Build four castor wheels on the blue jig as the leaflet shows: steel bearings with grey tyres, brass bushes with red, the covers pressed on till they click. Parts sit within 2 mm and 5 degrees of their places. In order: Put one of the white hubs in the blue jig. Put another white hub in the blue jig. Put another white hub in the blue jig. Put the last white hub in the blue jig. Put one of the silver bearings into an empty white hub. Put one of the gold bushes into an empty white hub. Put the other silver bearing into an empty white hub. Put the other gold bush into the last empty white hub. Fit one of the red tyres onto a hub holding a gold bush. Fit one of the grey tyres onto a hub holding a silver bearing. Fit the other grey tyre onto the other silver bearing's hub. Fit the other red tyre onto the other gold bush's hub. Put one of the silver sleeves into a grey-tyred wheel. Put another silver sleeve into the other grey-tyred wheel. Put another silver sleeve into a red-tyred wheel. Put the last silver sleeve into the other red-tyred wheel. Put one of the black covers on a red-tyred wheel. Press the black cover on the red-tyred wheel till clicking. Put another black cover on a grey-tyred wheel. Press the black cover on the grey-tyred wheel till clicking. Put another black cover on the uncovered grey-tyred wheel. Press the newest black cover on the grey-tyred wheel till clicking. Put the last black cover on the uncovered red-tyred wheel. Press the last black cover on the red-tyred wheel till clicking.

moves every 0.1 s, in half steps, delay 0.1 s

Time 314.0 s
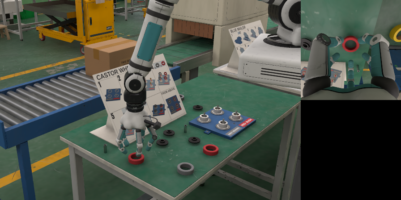C522 R488661538501600500400501507069t500457647i540487646m525535647r475535647l460487647e529506541

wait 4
R504498501
hold
R503498503
hold
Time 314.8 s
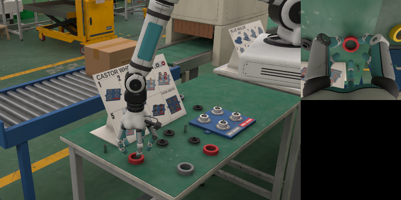C522 R488661538500600500400500507069t500457647i540487646m525535647r475535647l460487647e530505541

hold
R503512500
R503528497
R501534498
R503532500
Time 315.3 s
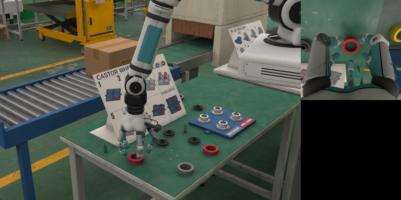C522 R488664538500600500400500507069t500457647i540487646m525535647r475535647l460487647e528508541

R502524501
R502516501
R504508501
R503502500
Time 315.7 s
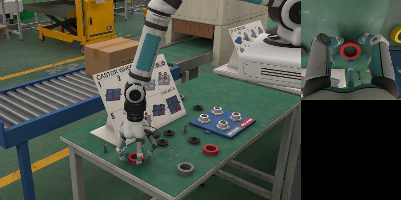C522 R488671538500600500400500507069t500457647i540487646m525535647r475535647l460487647e527514541

hold
R502498501
Rt500502500i499501500m499498500r501498500l502500500
Rt500505500i496502500m497496500r503496500l505501500
Rt500505500m497496500r503496500
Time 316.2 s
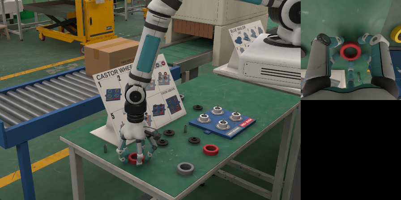C522 R488671538500600500400500507068t500458647i540487646m525534647r475534647l460487647e526514541

Rt500505500i496501500m497496500r503496500l505502500
Rt500505500i496501500m497496500r503496500l505502500
Rt500505500i496501500m497496500r503496500l505502500
Rt500505500i496501500m497496500r503496500l505502500
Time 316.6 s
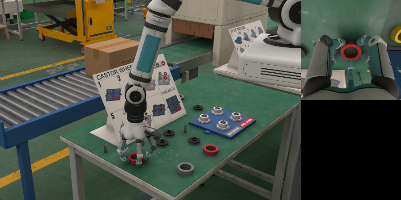C522 R488671538500600500400500507056t500465647i535489646m521529647r479529647l466489647e526514541

Rt500500499i496501501m500499500r500500499l500500499
Rt500504498i496501499m496495498r503495498l505502498
Rt500509497i491503497m493490496r507490496l511503496
Rt500513496i486505494m489486493r510486494l517505494
Ri486505494
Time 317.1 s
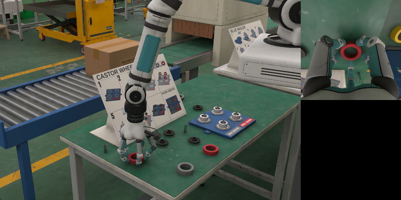C522 R488671538500600500400500507054t500466647i533489647m521528647r479528647l467489646e526514541

R502494501i486505494
R502474501
R505450504i486504494r510487494
R517430517
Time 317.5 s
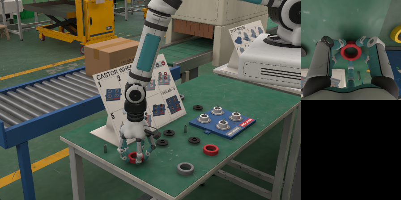C522 R487669538500600500400500507052t500467647i532490646m520528647r480528646l468490646e527512541

R531424531
R549440551
R563466568
R570484576
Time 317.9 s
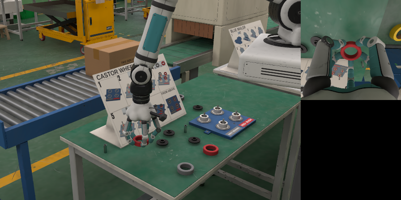C522 R494655545500600500400500507052t500467647i532490646m520528647r480528646l468490646e533497545

R570494576
R571498577
R571498577
R573498575
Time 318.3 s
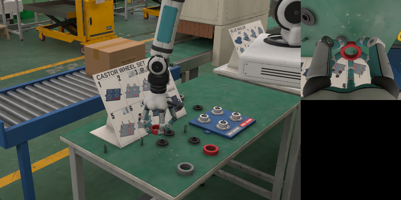C522 R509653562500600500400500507052t500467647i532490646m520528647r480528646l468490646e537492558

R573498575
R570498576
R570500576
R571500577
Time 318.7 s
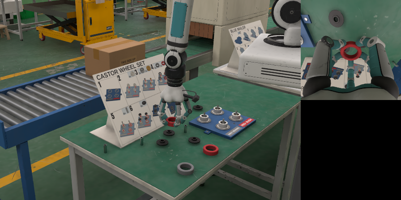C522 R525653578500600500400500507052t500467647i532490646m520528647r480528646l468490646e543490572

R571498577
R571498577
R571498577
R571498577
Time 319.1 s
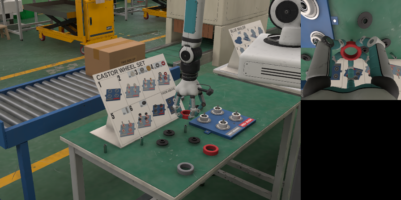C522 R541653595500600500400500507052t500467647i532490646m520528647r480528646l468490646e552489588

R571498577
R570498576
R569498577
R567498579
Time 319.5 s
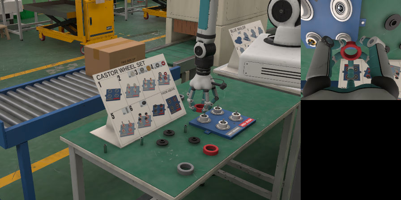C522 R557653612500600500400500507052t500467647i532490646m520528647r480528646l468490646e565489602

R569500577l515506494
R565504569
R556506561
R541510544
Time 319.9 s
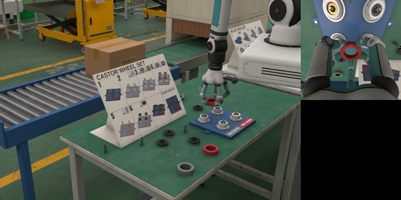C522 R571653629500600499400500507052t500467647i532490646m520528647r480528646l468490646e580491612

R528512529
R513508513
R504500501
hold
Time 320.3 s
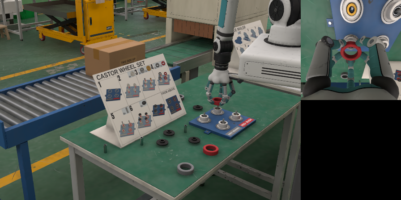C522 R578656636500600499400500507052t500467647i532490646m520528647r480528646l468490646e585493617

R501498498
hold
hold
R500498497
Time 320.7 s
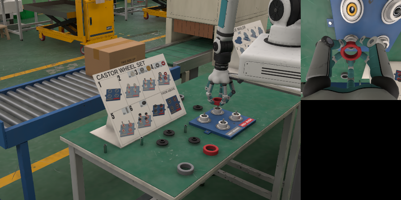C522 R578656636500600500400500507052t500467647i532490646m520528647r480528646l468490646e585493617

hold
hold
hold
R501504498m489487494r511487494l515505494
R501510498
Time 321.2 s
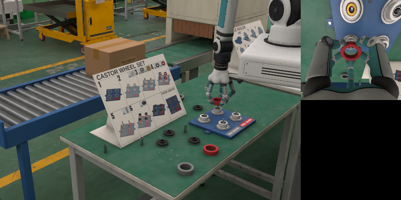C522 R578656636500600500400500507052t500467647i532490646m520528647r480528646l468490646e585493617

R501516498
R503520497
R503524497
R501526498
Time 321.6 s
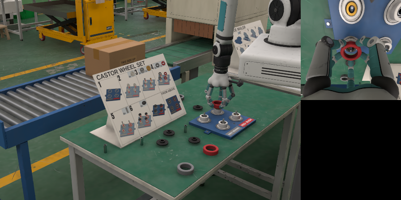C522 R578660636500600500400500507052t500467647i532490646m520528647r480528647l468490646e584497618

R501524498
R501520498
R501516498
R501510498
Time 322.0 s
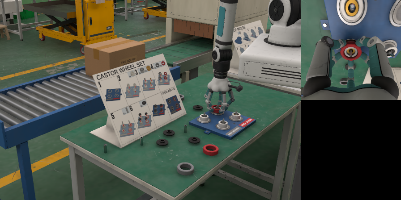C522 R578666636500600500400500507052t500467647i532490646m520528647r480528647l468490646e584502621

hold
R501500498
hold
hold
R501498498
Ri486505494m488488493r510487494
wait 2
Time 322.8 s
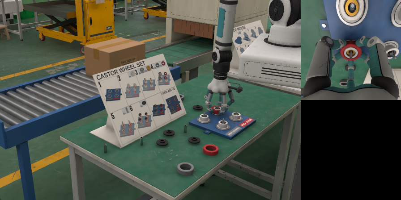C522 R578667636500600500400500507052t500467647i532490646m520528647r480528646l468490646e583503621

Rt500507498i491503497m493492497r507492497l509503497
Rt500501500i498500500m499498500r501499500l502501500
Rt500499500i501500500m501500500r500501500l499500500
Ri501500500
Rt500499499i501500499m500500499r500500499l499500499
Rm500501500r500501500
Rt500496500i504498500m502503500r498503500l496499500
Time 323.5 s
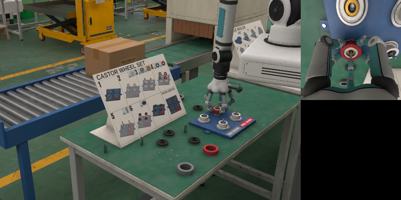C522 R578666636500600500400500507056t500465647i534489646m521530647r478530647l466489646e583503621

Rt500492500i507497500m504506500r495507500l493498500
Rt500494500i506498500r496505499l494498500
Ri503499500m502503500r498502500
Rt500499500l499499500
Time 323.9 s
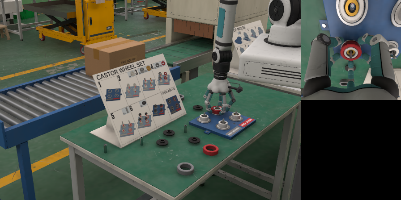C522 R578667636500600500400500507069t500458646i540487646m525535647r475535646l460487646e583503622

hold
R501490498
R501470498
R496450505
R479440522
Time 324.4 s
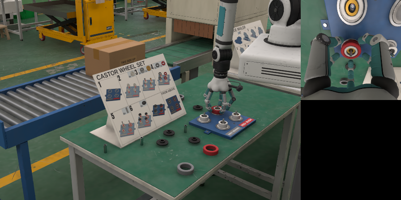C522 R578664636500600500400500507069t500458646i540487646m525535647r475534647l460487646e584500620

R460446542
R445466561
R436486572
R432496576
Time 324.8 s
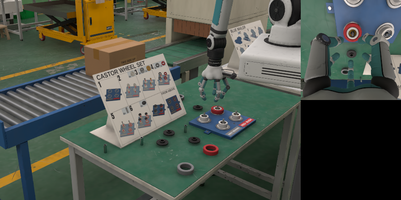C522 R570653645500600500400500507069t500458646i540487646m525535647r475534647l460487646e582494616

R434500577
R433498575
R433500575
R433504575
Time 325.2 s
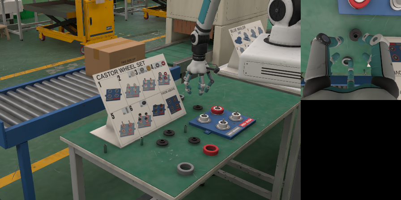C522 R555653662501600499400501507069t500458646i540487646m525535647r475534647l460487646e576501618

R436510572
R444520565
R456528550
R474532528
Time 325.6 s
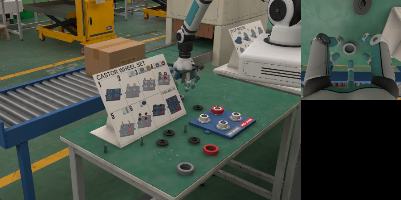C522 R540656679501600499400501507069t500458646i540487646m525535647r475534647l460487646e571515621

R488526511
R499512502
R501500498
hold
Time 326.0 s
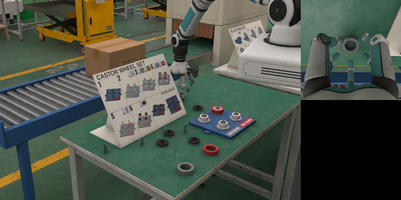C522 R537661683500600499400500507069t500458646i540487646m525535647r475534647l460487646e570523622

hold
R500514497
R498528499
R500532500
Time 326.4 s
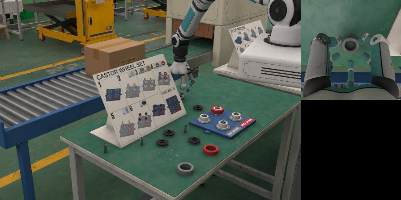C522 R537663683500600500400500507069t500458646i540487646m525535647r475534647l460487646e570525623

R501532498
R501526498
R503518497
R501506498
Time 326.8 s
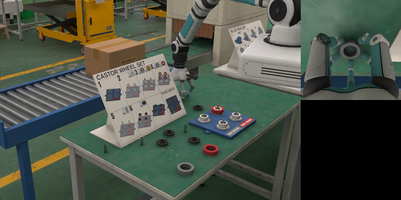C522 R536670683500600499400500507069t500458646i540487646m525535647r475534647l460487646e569531623

hold
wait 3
Rt500501500i499500500m499498500r501498500l501501500
Rt500505500i496501500m497495500r503496500l504502500
Rr503496500
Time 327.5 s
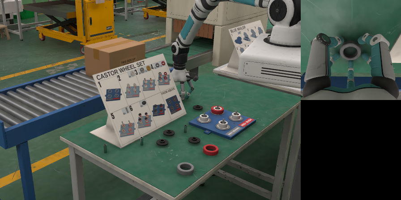C522 R536671683500600500400500507068t500458646i540487646m525534647r475533647l460487646e569532623

Rt500505500i496501500m497495500r503496500l504501500
Rt500505500i496501500m497495500r503496500l504501500
Rt500505500i496501500m497496500r503496500l504501500
Rt500502500i496501500m496496500r503496500l504501500
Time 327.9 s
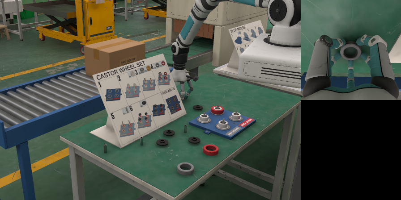C522 R536671683500600500400500507056t500464647i535488646m521529647r479529647l465489646e569532623

Rt500499499i496501500m499500499r501500499l504501500
Rt500503499i499501499m497497498r503497498l502501499
Rt500508497i493503497m494492496r506492496l508503497
Rt500512496i488504495m491487494r509487494l513504494
Rt500512496i486505495m489485494r510486494l515505494
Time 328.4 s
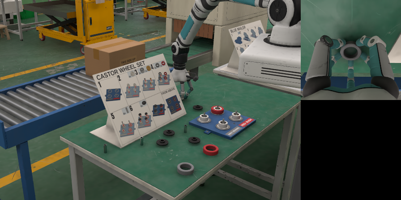C522 R536671683500600500400500507053t500465646i533489646m520528647r480528646l467489646e569532623

R501494498i486504495
R501476498
R504452495
R514430483t500512496
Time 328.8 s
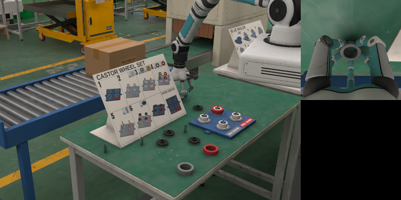C522 R536668683500600500400500507052t500465646i532489646m520527647r480527646l467489646e569530623

R527422468
R540440445
R553464427
R554482415
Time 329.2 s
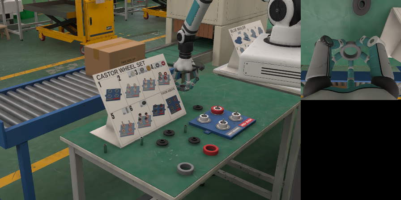C522 R543654674500600500400500507052t500466646i532489646m520527647r480527646l467489646e572512620

R550492411
R545498408
R539498405
R533498403
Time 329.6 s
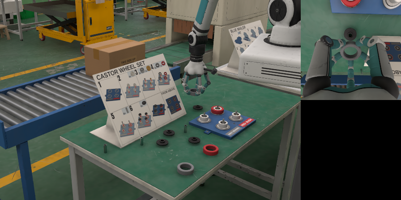C522 R554653654500600500400500507052t500466646i532489646m520527647r480527646l467489646e575499616

R527498401
R522500401
R516502402
R509504407
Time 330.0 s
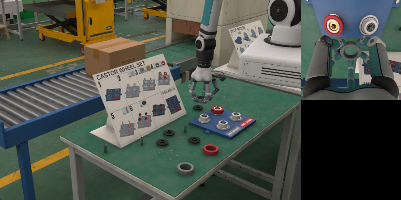C522 R559653632500600500400500507052t500466646i532489646m520527647r480527646l467489646e573492610

R503506417
R501510439
R501512462
R501508483
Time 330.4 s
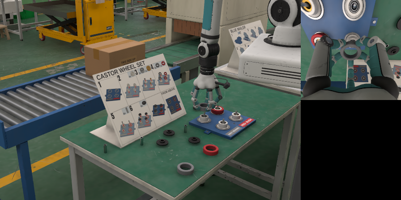C522 R559655616500600500400500507052t500466646i532489646m520527647r480527646l467489646e568491606

hold
hold
hold
R501502498
R503508500
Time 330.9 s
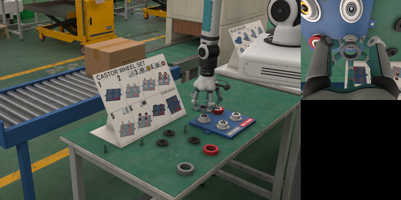C522 R560656615500600500400500507052t500466646i532489646m520527647r480527646l467489646e567492606

R503516500
R501522498
R501524498
R501526498
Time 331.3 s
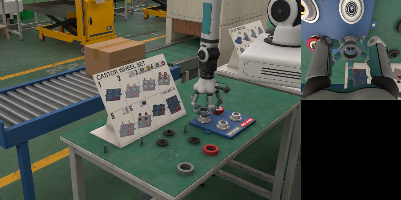C522 R560660615500600500400500507052t500466646i532489646m520527647r480527646l467489646e565496607

R503524500
R502520501
R501516498m491486493r508487495l514504495
R501510498
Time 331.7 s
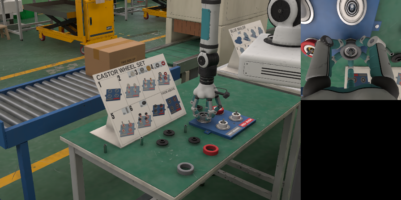C522 R560665615500600500400500507052t500466646i532489646m520527647r480527646l467489646e564501610

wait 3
Rt500506498i493502498m495493497r505494498l507502498
Rt500499500i499500500m500499500r500499500l501500500
Ri501500500m500501500r500501500l499500500
Rr499500500
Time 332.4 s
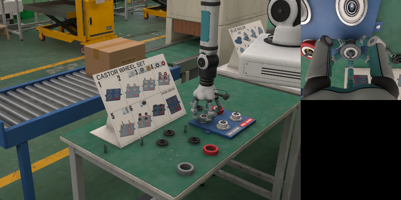C522 R560666615500600500400500507055t500464647i534489646m521528647r479528647l466489646e563502610

Rt500499500i501500500m500501500r499501500l499500500
Rm501501500
Rt500495500i505498500m503504500r497504500l495498500
Rt500494500i506498500m505506500r497506500l494498500
Rt500496500m504505500
Rt500498500m502503500
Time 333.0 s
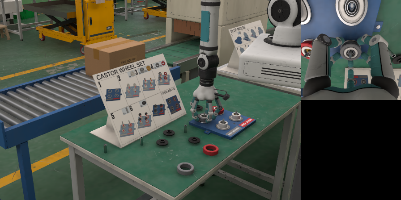C522 R560667615500600500400500507066t500458647i539487646m524533647r476532647l461487646e563502610

hold
R501500498
R501488498
R501464498
R499444486
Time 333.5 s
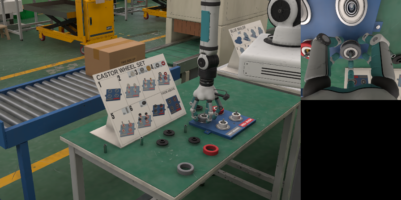C522 R560666615500600500400500507069t500457647i540487646m525534647r475535647l459487646e563501610

R491438464
R484450438
R476472416
R471490403
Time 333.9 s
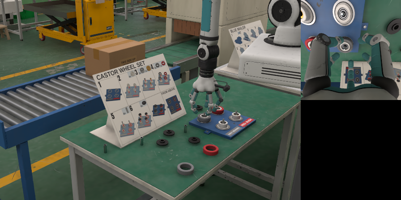C522 R557654607500600500400500507069t500457647i540487646m525534647r475535647l459487646e563490601

R471496401
R473498400
R475500402
R475500402
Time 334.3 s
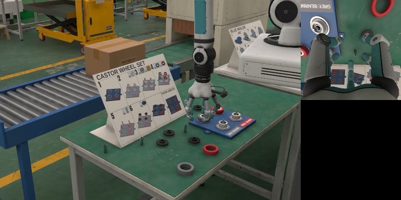C522 R550653585500600500400500507069t500457647i540487646m525534647r475535647l459487646e551488585

R472500402
R472498402
R472498402
R472500402
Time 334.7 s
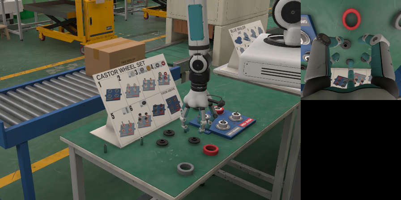C522 R544653563500600501400500507069t500457647i540487646m525534647r475535647l459487646e541488563

R472500402
R474502403
R472506405
R473514410
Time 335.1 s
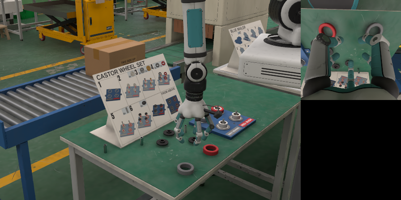C522 R537653541500600501400500507069t500457647i540487646m525534647r475535647l459487646e539488541

R475522420
R483530442
R491532467
R497524487
